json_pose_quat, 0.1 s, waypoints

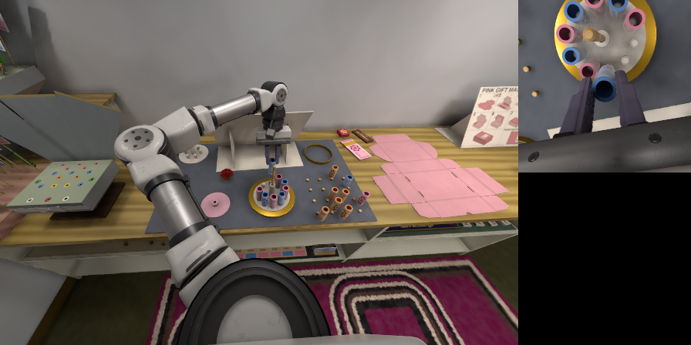R 697 -76 177, -25 -1 -97, -2 100 -1, 23. Base. Head -3 48. Camera 249 -4 614, 67 -4 -74, -5 -100 0
{"arm": {"position": [0.697, -0.076, 0.177], "rotation": [0.128, 0.012, -0.992, 0.004], "gripper": 0.023}, "base": [0.000, 0.000, 0.000], "head": [-0.052, 0.838]}

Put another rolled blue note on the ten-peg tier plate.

{"arm": {"position": [0.665, -0.027, 0.163], "rotation": [0.130, 0.010, -0.991, 0.003], "gripper": 0.021}, "head": [-0.063, 0.841]}
